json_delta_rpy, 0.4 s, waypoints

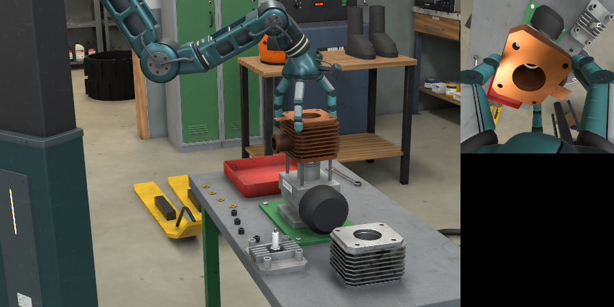R 343 -406 260, 0 -1 -100, -77 63 0, 124, tips 0 -72 153, 60 34 153, -61 35 154. Base. Camera -1030 -1163 664, 78 55 -30, 57 -82 -3

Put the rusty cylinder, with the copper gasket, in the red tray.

{"arm": {"position": {"x": -0.9, "y": -0.3, "z": 19.3}, "rotation": {"roll": 0.0, "pitch": -0.8, "yaw": 0.0}, "grip": 0.74, "thumb": {"thumb_x": 0.0, "thumb_y": 47.2, "thumb_z": -4.1}, "index": {"index_x": -58.0, "index_y": -33.6, "index_z": -15.5}, "middle": {"middle_x": 58.9, "middle_y": -33.8, "middle_z": -14.8}}}
